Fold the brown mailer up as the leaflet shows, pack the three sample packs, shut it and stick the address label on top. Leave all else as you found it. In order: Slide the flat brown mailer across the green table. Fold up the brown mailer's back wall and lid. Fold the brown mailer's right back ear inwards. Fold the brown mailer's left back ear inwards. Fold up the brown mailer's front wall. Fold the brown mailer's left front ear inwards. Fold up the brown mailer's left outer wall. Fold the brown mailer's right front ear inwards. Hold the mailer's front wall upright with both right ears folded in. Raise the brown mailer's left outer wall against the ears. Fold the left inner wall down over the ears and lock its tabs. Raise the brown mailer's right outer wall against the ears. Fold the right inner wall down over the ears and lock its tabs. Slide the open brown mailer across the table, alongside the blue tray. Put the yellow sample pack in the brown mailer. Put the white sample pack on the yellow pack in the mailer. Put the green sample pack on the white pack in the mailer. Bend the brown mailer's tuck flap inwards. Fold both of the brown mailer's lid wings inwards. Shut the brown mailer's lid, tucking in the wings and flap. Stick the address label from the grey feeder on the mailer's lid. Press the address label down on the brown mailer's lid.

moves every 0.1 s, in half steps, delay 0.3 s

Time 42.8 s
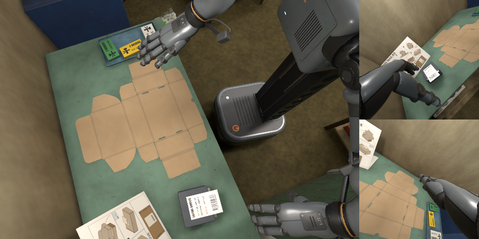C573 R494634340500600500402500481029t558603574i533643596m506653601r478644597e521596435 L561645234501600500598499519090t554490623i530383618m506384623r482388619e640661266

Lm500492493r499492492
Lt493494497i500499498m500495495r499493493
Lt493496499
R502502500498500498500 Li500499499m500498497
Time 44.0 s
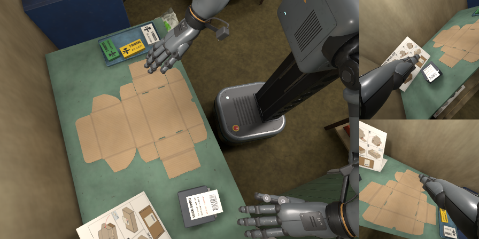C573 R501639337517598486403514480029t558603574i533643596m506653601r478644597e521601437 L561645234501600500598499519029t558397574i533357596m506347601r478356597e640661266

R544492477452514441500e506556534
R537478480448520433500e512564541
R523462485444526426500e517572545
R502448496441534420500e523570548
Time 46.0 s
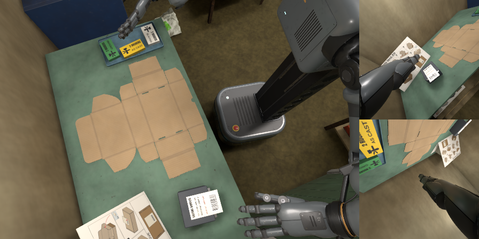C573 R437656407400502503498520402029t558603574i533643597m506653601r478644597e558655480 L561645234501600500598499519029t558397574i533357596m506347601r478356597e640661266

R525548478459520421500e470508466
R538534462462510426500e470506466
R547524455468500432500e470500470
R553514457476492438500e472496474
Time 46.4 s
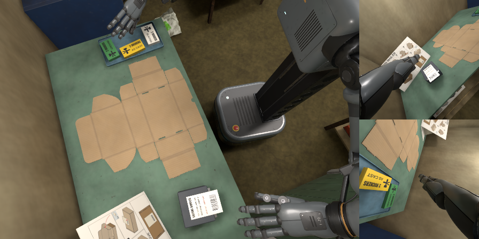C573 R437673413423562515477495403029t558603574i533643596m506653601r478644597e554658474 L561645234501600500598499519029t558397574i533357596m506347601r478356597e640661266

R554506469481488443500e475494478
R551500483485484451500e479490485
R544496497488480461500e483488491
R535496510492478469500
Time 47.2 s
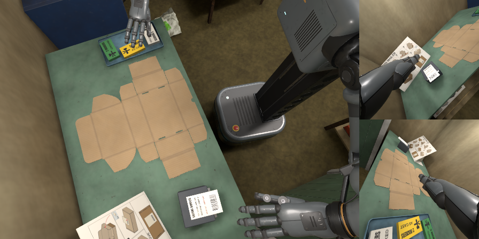C573 R459679403489599487484486402029t558603574i533643596m506653601r478644597e545657466 L561645234501600500598499519029t558397574i533357596m506347601r478356597e640661265

R509494521496490494500
R507496514496494496500
R504498508498496498500
hold
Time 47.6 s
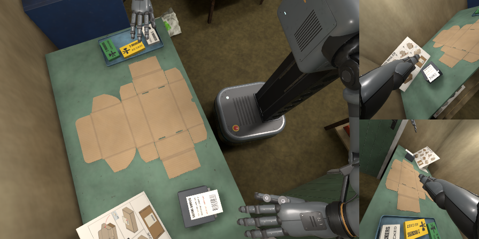C573 R463677409498598482495482402029t558603574i533643596m506653601r478644597e544654466 L561645234501600500598499519029t558397574i533357596m506347601r478356597e640661265

hold
hold
L498500500
L492504504
L480510505502498500500
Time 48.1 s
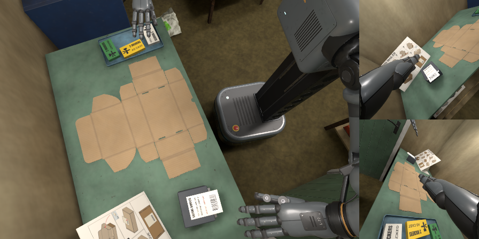C573 R463677410500598481497481402029t558603574i533643596m506653601r478644597e543654467 L561645234501600500598499519029t558397574i533357596m506347601r478356597e640661265

L467516508504498502500e484508501
L455520513506496502500e476512501
L443526521506496502500e472512500
L430528526504496504500e468512500
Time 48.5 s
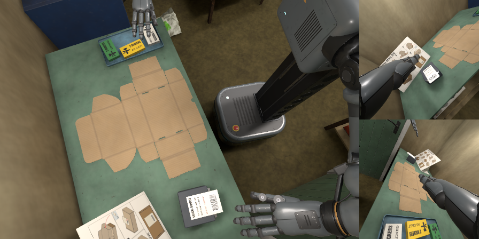C573 R463677410500598481497481402029t558603574i533643596m506653601r478644597e543654467 L558647235501600501598499520029t558397574i533357596m506347601r478356597e639661265

L422532533506498504500e462514502
L413536545506498504500e458516501
L406536554504498506500e454516503
L400536564504498506500e450516505
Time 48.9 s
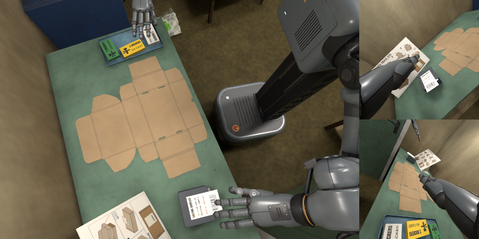C573 R463677410500598481497481402029t558603574i533643596m506653601r478644597e543654467 L544653239499600505597500522029t558397574i533357596m506347601r478356596e633663265

R500498500 L397536578504500508500e445514507
L396534590501502510500
L398532602499504510500
L403528614497506512500e443508511
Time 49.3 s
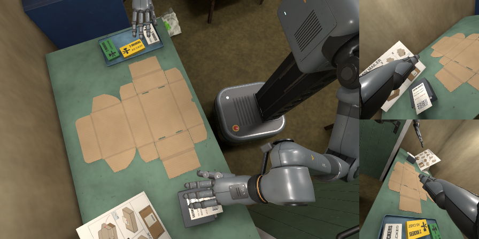C573 R463677410500598481497481402029t558603574i533643596m506653601r478644597e543654467 L524661251496600509597502524029t558397574i533357596m506347601r478356596e623666265

L410526625497510514500e445504513
L420524631497512514500e445504513
R500500500 L429522638497514516500e445502515
L441520643497516518500e447500515
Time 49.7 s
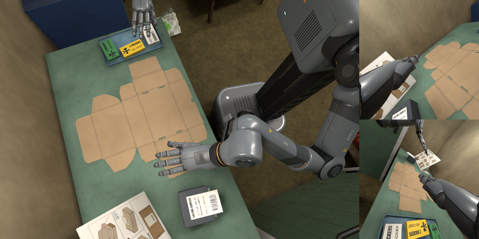C573 R463677410500598481497481402029t558603574i533643596m506653601r478644597e543654467 L502668274490599508597509521029t558397574i533357596m506347601r478356596e610668267

L453518643497516518500e451496513
L467518640497518516500e453494513
L480516633497520516500e457492513
L490516626497522514500e461492512
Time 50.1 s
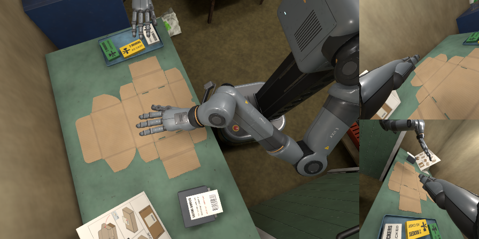C573 R463677410500598481497481402029t558603574i533643596m506653601r478644597e543654467 L487673303480598506598519510029t558397574i533357596m506347601r478356596e598668270

L499518616497522514500e465492512
L506518605497520512500e469492510
L510518591497518510500e473492508
L513516575500516508500e478492507
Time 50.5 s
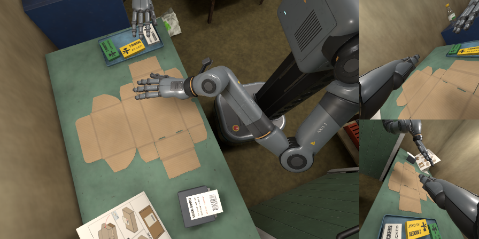C573 R463677410500598481497481402029t558603574i533643596m506653601r478644597e543654467 L482676330471596506596529495029t558397574i533357596m506347601r478356596e588666272

L514514561500514506500e484492505
L513510545500510506500e488494503
L508506531500508504500e492496502
L505504514e496498500
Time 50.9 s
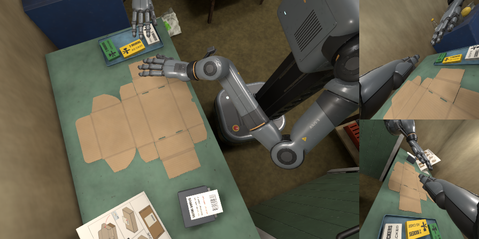C573 R463677410500598481497481402029t558603574i533643596m506653601r478644597e543654467 L484680349465593508592536483029t558397574i533357596m506347601r478356596e581664274

L502500504
hold
L500500500
hold
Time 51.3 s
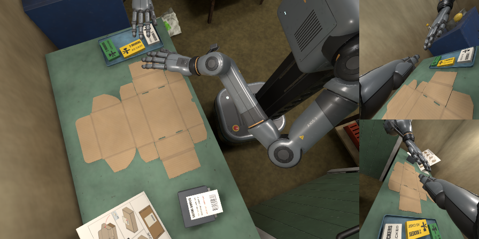C573 R463677410500598481497481402029t558603574i533643596m506653601r478644597e543654467 L485681354464593509590537478029t558397574i533357596m506347601r478356596e579663275

B501500502
B504500514
B508500532
R498500496 L498500496 B513501550
R497502492 L499502492 B515501556
B514501551
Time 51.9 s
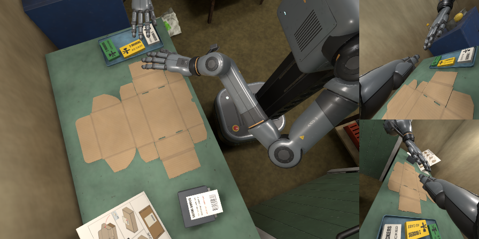C573 R462677408500598481498481402029t558603574i533643596m506653601r478644597e542654466 L485681353463593508590537479029t558397574i533357596m506347601r478356596e580663274

B510500535
L503496505 B504500516
R504496509 L502496509
hold
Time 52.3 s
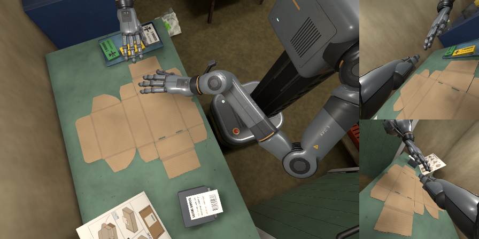C573 R454677381503598481513481403029t558603574i533643596m506653601r478644597e524654451 L485682330463593503593537493029t558397574i533357596m506347601r478356596e591663267

hold
R499502498
hold
hold
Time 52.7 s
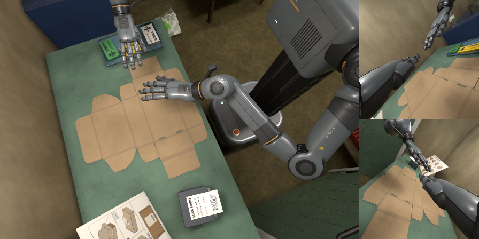C573 R453676377503598481516481403029t558603574i533643596m506653601r478644597e521654448 L485681327463593502593538496029t558397574i533357596m506347601r478356596e593663266

hold
E505502
E517508
E529512
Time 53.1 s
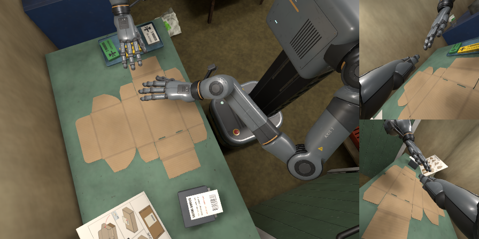C573 R453677377504598481516481403029t558603574i533643596m506653601r478644597e521654448 L485681327463593502593537496029t558397574i533357596m506347601r478356596e593663267

E529512
hold
hold
hold
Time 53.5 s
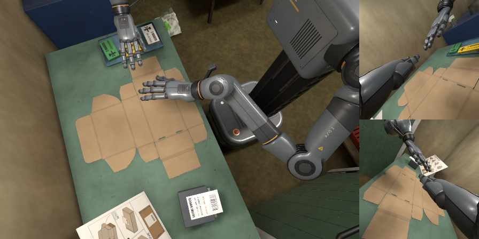C573 R453677377504598481516481403029t558603574i533643596m506653601r478644597e521654448 L485681327463593502593537496029t558397574i533357596m506347601r478356596e593663267

hold
hold
hold
R500506500 L500508500
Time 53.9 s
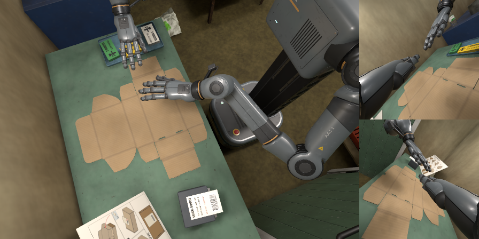C573 R453677377504598481516481403029t558603574i533643596m506653601r478644597e521654448 L485681327463593502593537496029t558397574i533357596m506347601r478356596e593663267

R500544500 L500544500
R500586500 L498584499
R499608497 L498604499
R497608497 L498606499e525534525
R499606497499498502500 L499606497500498500500e521532528
R501598496 L500600496e521530530
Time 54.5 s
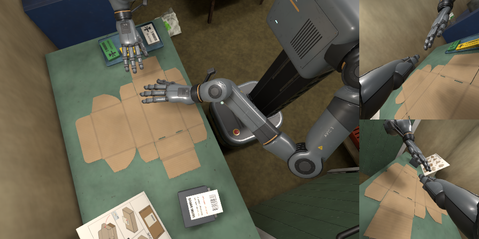C573 R453686377504598481516481403029t558603574i533643596m506653601r478644597e522657447 L485691326463593502593537496029t558397574i533357596m506347601r478356596e595667269

R501562498 L501562498e514520520
R501522498 L502522501e506508507
Le502500501
hold
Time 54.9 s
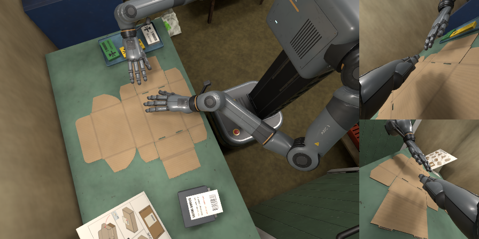C573 R452709376504598481517480403029t558603574i533643596m506653601r478644597e524662442 L485713326463593501593537496029t558397574i533357596m506347601r478356596e600674274

hold
hold
R500530500 L498530499
R500558500 L499558497
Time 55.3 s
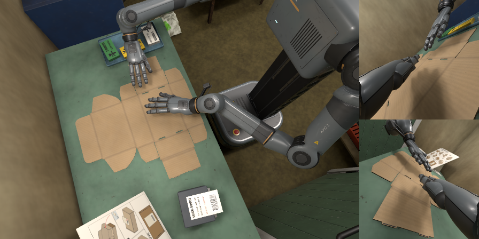C573 R453711376503598481517481403029t558603574i533643596m506653601r478644597e525662441 L485716326463593501593537496028t558397574i533357597m506347601r478356596e601674275

R501558498 L498560499
R500540500 L498540499501500503500
R502522501 L500520500
Ri500500499
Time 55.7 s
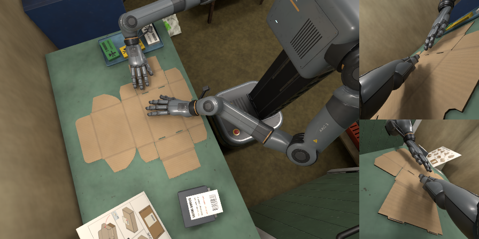C573 R452719376503598481517480403029t558603574i533643596m506653601r478644597e525663439 L485724325463593501593537496028t558397574i533357597m506347601r478356596e601676278

Ri500499501m500497503 L500500500
R500506500504500500500m500497504r500499501
Rr500499502
Ri500498502m500496505
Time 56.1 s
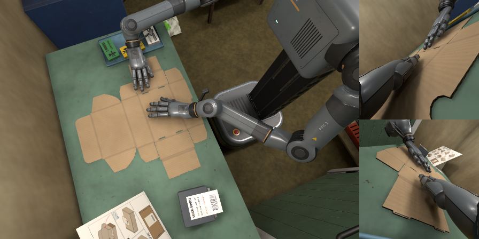C573 R452722376503598479517479404030t558603574i533644595m506655598r478645596e525664438 L485728326462593502592538496028t558397574i533357597m506347601r478356596e603679281

L500502500
Ri500498502m500496505r500498502 L498508499
Rm500495506 L498512499e496500499
L498510499
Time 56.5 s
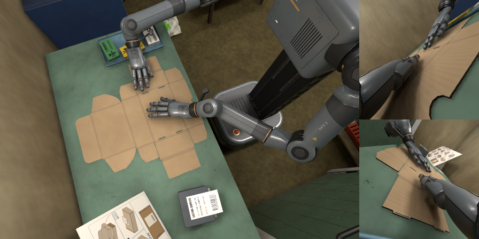C573 R452722376503598479517479404030t558603574i533643596m506655599r478645596e525664438 L485728326462593502592538496028t558397574i533357597m506347601r478356596e603679281

Rr500499501 Lm500501501r500501502
Ri500499502 Lr500501502
hold
R503508503m500495506 L502504501i500501501m500502502
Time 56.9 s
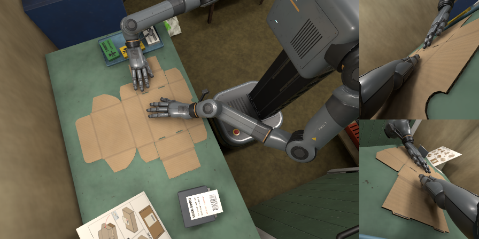C573 R452722375503598479517479404029t558603574i533643596m506654600r478644597e525664438 L485729326461592501592539496029t558397574i533357596m506346600r478355596e602679281

R514512508i500499500 L513508505r500501501
R528516515 L525512512
R548514525i500499501m500493507 L545512522m500502503
R560512532i500498503 L559510530i500502502r500502503
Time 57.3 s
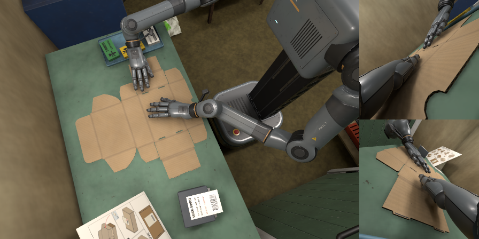C573 R453722376503598479516479404029t558603574i533643597m506654600r478644597e525665438 L485729326461592501592539496029t558397574i533357596m506346600r478355596e603679281

R568512535m500492508 L565508532i500503503r500503504
R568512535m500492508 L565508532m500504505r500503503e541504499
R568512535 L565508532i500503503r500502502
R566512535i500498502 L566510530i500503503
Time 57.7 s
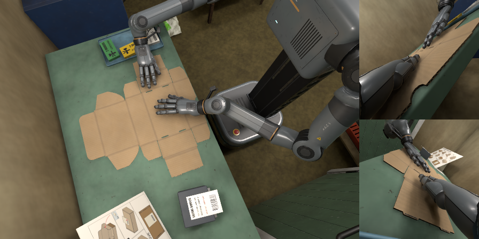C573 R462722380502598478516478404030t558603574i533644595m506655599r478645596e532668446 L495730331461592501592539496030t558397574i533356595m506345599r478354595e610681282

R566512534r500498502 L566508530i500503504r500503504
R568512535m500492509 L566508530i500502503r500504504
R568512535i500497503e552490548 L566508530i500503504e541500505
R565512532 L562510529e537498504
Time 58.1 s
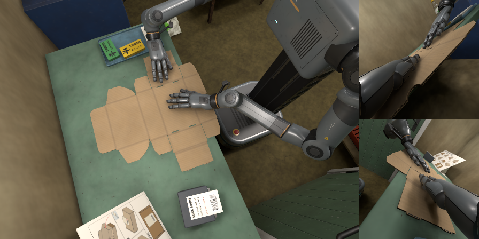C573 R476723387502598478516478404030t558603574i533644596m506654599r478645596e545671457 L509730337461592502592539496029t558397574i533357595m506346600r478354595e620682284

R541512521r500498503 L538510517
R518512509m500491510 L515510506r500504504
Ri500497504
Rm500491510r500498502 Lr501504505
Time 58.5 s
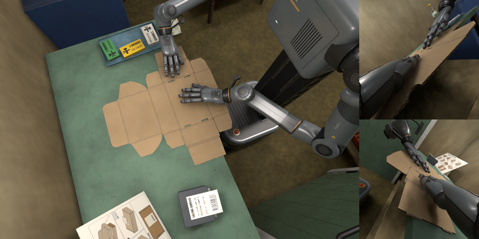C573 R488723393502597478515478404029t558603574i533643596m506655599r478645596e556670467 L521730344460592502592540496029t558397574i533357596m506346600r478355596e629683285

R505512504509496499500m500490511r500499501 L504510500r500503504
R510512506509492499500 L517510507500496494500r501504505
R516514508509490499500m500490511r500498502 L527508513500492494500m500504503
R516512508m500489511 L522508511
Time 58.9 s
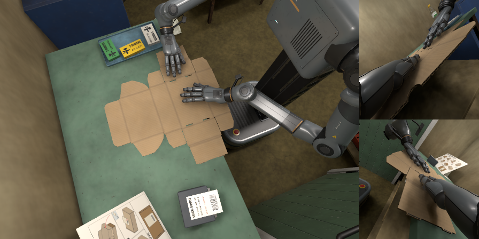C573 R489723393503597477516477404029t558603574i533643596m506654600r478644597e558670468 L522730344460592502592540496029t558397574i533357596m506346601r478356596e630683285

L511510504500498496500m500505505
Lm500504504
R502514505i500498502
R502510507m500489511 L502508501m500504505
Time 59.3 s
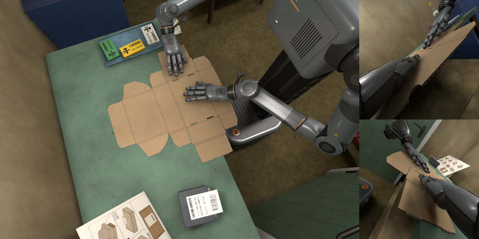C573 R491722394503597477519477404029t558603574i533643597m506654601r478644597e558670468 L525729346461592500592539499028t558397574i533357597m506347601r478356597e633683288

R497484512507500498500r500499501 L503496499m500504504
R491456522505506498500 L501486496501500498500m500504505
R473448541495518496500i500500499r500501499 L498492493500504506500m500505505
R458456552488530491500i500502498m500504497 L498502488499506513500i500499498m500501501r500501500
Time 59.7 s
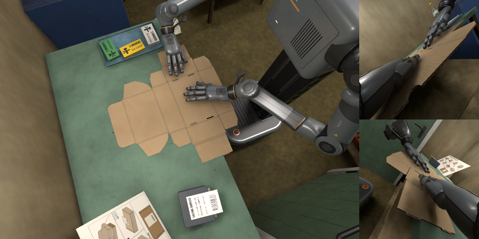C573 R491722394504597478519477404028t558603574i533642597m506653601r478643598e558669468 L526729346461592500592539499028t558397574i533358597m506347601r478356597e633683288

R444470545486534486500m500508492 L496514488497504518500i500498497m500497497r500497497
R432484525485532483500m500508492 L493518491495502524500m500495496r500496496e506498500
R421498499486530480500m500505494 L488522493493502529500m500496497e494500500
R415510475489526479500 L485522494489502532500e479500494
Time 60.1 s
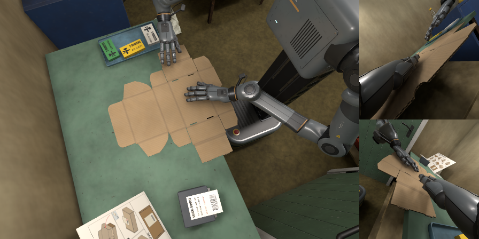C573 R484712403505596472502472404025t558603574i533642597m506646609r478644598e560667472 L525728344455589501589545496025t558397574i533359598m506352606r479360601e635682286

R411522454490520481500 L483518493489500534500
R411528442489514483500 L483512493489500534500
R426528432491508486500 L485508494488502530500
R445524427491504490500 L487506495491502524500
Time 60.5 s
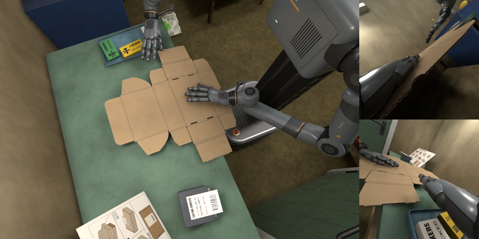C573 R467712401512591461478464409028t558603574i533643597m506653601r478644597e551668465 L522732343436577495577563491028t558397574i533358596m506347602r478356597e634682286

R478514420495498496500 L493504497495500513500
R504506413498492499500 Lt499500499
R518504410498488499500
R518504410498488499500 L500500500500500500500
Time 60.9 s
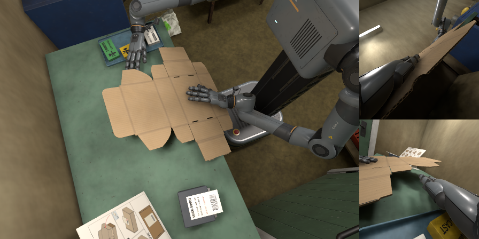C573 R453718386520586454469460413029t558603574i533643597m506653601r478644597e534668449 L519733341422562491563577485028t558397574i533358596m506347602r478356597e627682284

R517504412498488499500 Lt502500500
R517504412498488499500 Lt504501500
R518504410496488499500 Lt502500500
R516502416496490499500 Lt498499500
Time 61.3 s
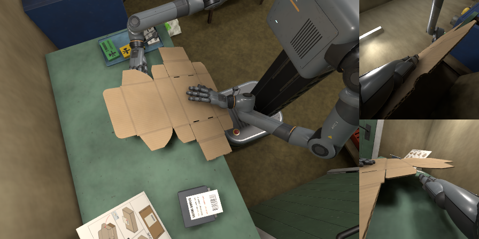C573 R457718367525585454476460412029t558603574i533643597m506653601r478644597e530669438 L519732341422562490562577485028t557397573i533358596m506347602r478356597e626683285

R510502446498494499500
Lt498500501
Lt498500501
hold
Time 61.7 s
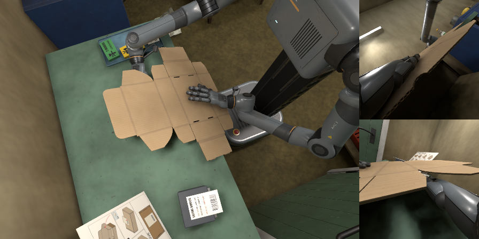C573 R461719349530584455483458411029t558603574i533643597m506653601r478644597e527669427 L519732341422562490562577485028t559397573i533358596m506347602r478356597e626683285

R499500502
hold
R500500500
L498502499
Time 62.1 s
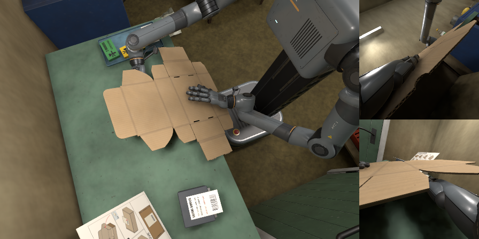C573 R461719348530584455484458411029t558603574i533643597m506653601r478644597e526669425 L519732341422562490562577485028t557397574i533358596m506347602r478356597e626683285

hold
hold
R496498499504496500500 L510496502507498477500t501500500
R494494498506492500500 L522492504513498451500
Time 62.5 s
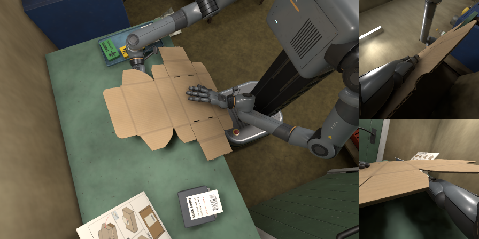C573 R461719348530584455484458411029t558603574i533643597m506653601r478644597e526669426 L518733341422562490562577485028t557397574i533358596m506347602r478356597e626683285

R501494496507486505500 L526486506514498443500e570502530
R511496494507478509500 L524484505513498445500i500501502m500503503e553506536
R518494492509468514500 L518490503513498451500t501500500i500501502m500503503e531506531
R523488496511462517500 L514498501510500459500m500503503e504504512
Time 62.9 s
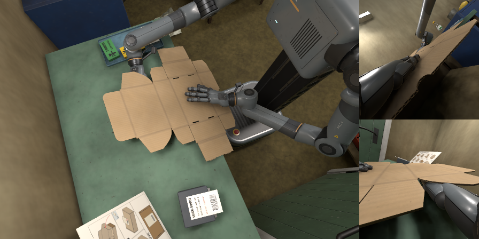C573 R460718348531586459487460409029t558603574i533643597m506653601r478644597e525667424 L522732342438578494578562490029t559397574i533357595m506346600r478354596e632682286

R525478503511460517500 L508508501505500472500m500504504r500504505
R523468511509460514500t501500499 L504516500r501506507
R528464517510466513500 Lt499500500m500505505
R536464523511472511500t505499499e501498537 Lt498499500m500505506r501507508
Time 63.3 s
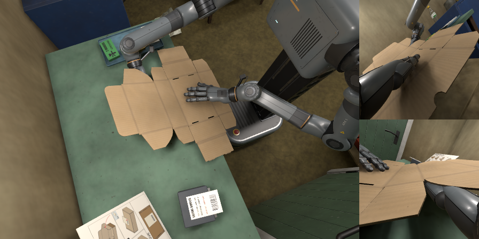C573 R465717348530591472514466407028t557603574i533643597m506653601r478644597e521663421 L527728344462592501592538494031t560397574i533356595m506343596r478352592e640683292

R547472527515480506500t506498500 L499520497m500506507
R554480528517488500500t508497500 L497520497502498490500m500506507
R560492528516494498500 Lt501500500i500502503m500506508
R562502529517496496500t510497500 L497516497501498492500m500506508r501507508
